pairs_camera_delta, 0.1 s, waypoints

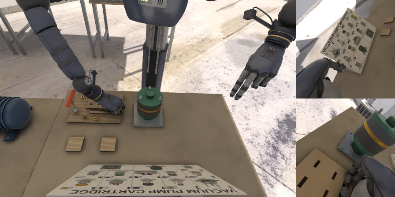R -161 64 785, -6 66 75, 100 3 6, 3, tips 18 33 107, 19 58 108, 7 43 67, -10 40 59, -21 40 54. L 300 -44 519, -6 66 75, 62 -56 54, 96, tips 15 12 123, 23 -105 125, 7 -106 126, -10 -40 66, -21 -39 60. Base. Camera 1490, 6 -66 -75

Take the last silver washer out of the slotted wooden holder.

R: position x=+1 y=-8 z=-8 grip=-2 thumb thumb_x=+0 thumb_y=+4 thumb_z=-2 index index_x=+1 index_y=-5 index_z=-2 middle middle_x=+0 middle_y=+0 middle_z=+0 ring ring_x=+0 ring_y=+1 ring_z=-2 little little_x=+0 little_y=+0 little_z=+0 | L: position x=+0 y=-2 z=+0 rotation rx=+0.2 ry=-0.3 rz=+0.0 grip=-1 thumb thumb_x=-1 thumb_y=-1 thumb_z=+1 index index_x=-1 index_y=+0 index_z=+0 middle middle_x=-1 middle_y=+0 middle_z=+0 ring ring_x=+0 ring_y=+0 ring_z=+0 little little_x=+0 little_y=+0 little_z=-1 | base forward=+0 left=+0 turn_left=+0.0
